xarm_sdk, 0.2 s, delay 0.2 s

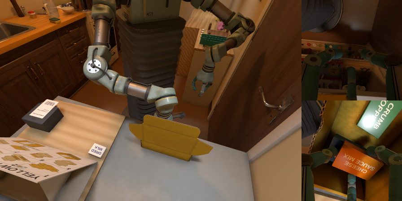R 520 -172 49, 0 0 -100, 73 -68 0, 65, tips 0 -40 146, 36 20 147, -36 21 146. L 381 169 83, 0 0 -100, 14 99 0, 41, tips 0 29 146, 24 -14 147, -25 -15 147. Base. Camera 819 -387 649, -62 32 -72, 43 90 3
right.set_servo_cartesian([520.0, -171.8, 48.7, -179.8, -0.1, 47.2])
right.set_gripper_position(391)
right.move_thumb(0.0, -39.9, 146.2)
right.move_index(35.8, 20.0, 146.6)
right.move_middle(-35.7, 20.7, 146.4)
left.set_servo_cartesian([380.8, 169.3, 82.5, -180.0, 0.1, 171.7])
left.set_gripper_position(248)
left.move_thumb(0.0, 28.6, 146.4)
left.move_index(24.5, -14.3, 146.8)
left.move_middle(-25.3, -14.6, 146.8)
base.move(0.0, 0.0, 0.0)

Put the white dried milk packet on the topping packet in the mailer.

right.set_servo_cartesian([519.9, -171.6, 48.7, -179.8, -0.1, 47.2])
right.set_gripper_position(435)
right.move_thumb(0.0, -43.5, 146.2)
right.move_index(39.2, 21.9, 146.6)
right.move_middle(-38.4, 22.2, 146.4)
left.set_gripper_position(250)
left.move_thumb(0.0, 28.9, 146.4)
left.move_index(24.7, -14.3, 146.8)
left.move_middle(-25.8, -14.8, 146.7)
